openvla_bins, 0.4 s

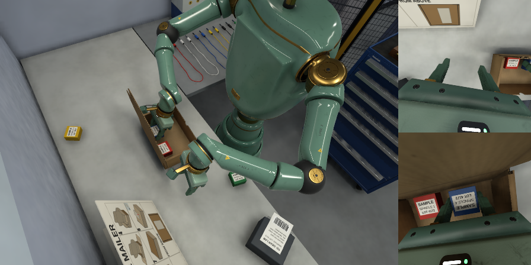R -189 -3 1065, -39 63 68, -50 -76 42, 55. L -45 165 826, -29 57 77, -33 -82 48, 67. Base. Camera 945, 10 -53 -84

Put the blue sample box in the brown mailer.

127 131 132 129 127 128 100 128 128 128 128 128 128 156 128 128 128
